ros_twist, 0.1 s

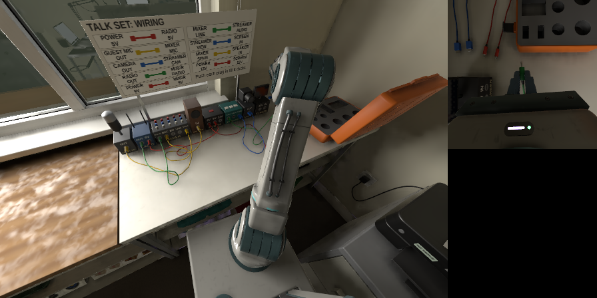R 542 -393 113, 9 -49 -87, -98 -19 0, 10. Base. Camera -3 125 548, 62 -21 -75, -32 -95 0

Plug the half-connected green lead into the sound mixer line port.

twist: {linear: {x: -0.001, y: 0.131, z: 0.164}, angular: {x: 0.01, y: 0.00, z: 0.34}}
gripper: {position: 0.000}
cmd_vel: {linear: {x: 0.000, y: 0.000}, angular: {z: 0.00}}
